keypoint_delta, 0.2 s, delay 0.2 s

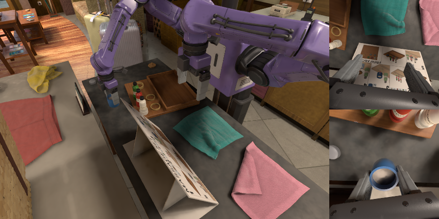R -272 576 705, 0 100 0, 69 0 -72, 54. L 77 350 481, 0 100 0, 49 0 -87, 94. Base. Camera 673, -2 68 73, 100 2 0

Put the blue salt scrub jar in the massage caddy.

R527428560504499497498499504 L500500500500500500500500500 B500500500
